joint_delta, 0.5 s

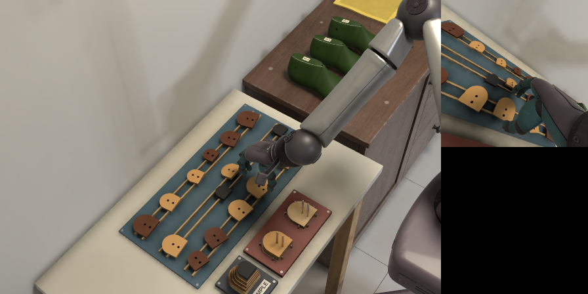R joints 42 76 58 117 42 -57 -74, 521 48 46, 1 0 -100, 99 -12 1, 62, tips 15 8 124, 24 85 125, 6 85 125, -10 40 66, -21 39 59. Torso joints 758. Base. Camera 29 710 1211, 42 -46 -78, -79 -61 -6

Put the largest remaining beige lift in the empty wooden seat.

R489530477485463498518501t500500500i500501500m500501500r500500499l500499501
